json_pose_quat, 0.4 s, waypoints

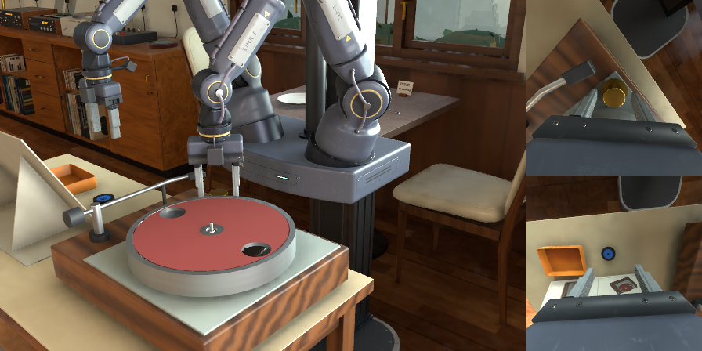R 413 -307 194, 0 0 -100, 0 100 0, 74. L 386 63 121, 0 0 -100, -71 70 0, 62. Base. Camera 1108 873 593, -68 -64 -37, -68 74 -3
{"right": {"position": [0.413, -0.307, 0.194], "rotation": [0.002, 0.001, -1.000, 0.001], "gripper": 0.074}, "left": {"position": [0.386, 0.063, 0.121], "rotation": [0.001, 0.385, -0.923, 0.000], "gripper": 0.062}, "base": [0.000, 0.000, 0.000]}

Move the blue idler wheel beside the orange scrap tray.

{"right": {"position": [0.430, -0.330, 0.094], "rotation": [0.001, 0.000, -1.000, 0.002]}, "left": {"position": [0.409, 0.108, 0.192], "rotation": [0.001, 0.306, -0.952, 0.001], "gripper": 0.038}}
